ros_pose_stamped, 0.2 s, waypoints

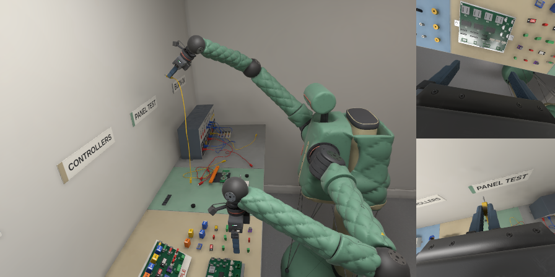R 843 115 753, 75 -2 -66, -2 -100 0, 11. L 456 700 255, 0 0 -100, 0 -100 0, 110. Base. Camera 341 1438 987, 23 -89 -40, -97 -20 -10
right_pose: {position: {x: 0.8434, y: 0.1148, z: 0.7526}, orientation: {x: 0.910, y: -0.010, z: 0.414, w: 0.006}}
right_gripper: {position: 0.0107}
left_pose: {position: {x: 0.4557, y: 0.6997, z: 0.2550}, orientation: {x: -1.000, y: -0.001, z: 0.001, w: 0.000}}
left_gripper: {position: 0.1100}
base: {forward: 0.0000, left: 0.0000, turn_left: 0.000}

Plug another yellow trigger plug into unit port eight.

right_pose: {position: {x: 0.8440, y: 0.1156, z: 0.7788}, orientation: {x: 0.907, y: -0.005, z: 0.421, w: 0.001}}
right_gripper: {position: 0.0000}
left_pose: {position: {x: 0.4558, y: 0.6995, z: 0.2552}, orientation: {x: -1.000, y: -0.001, z: 0.001, w: 0.001}}
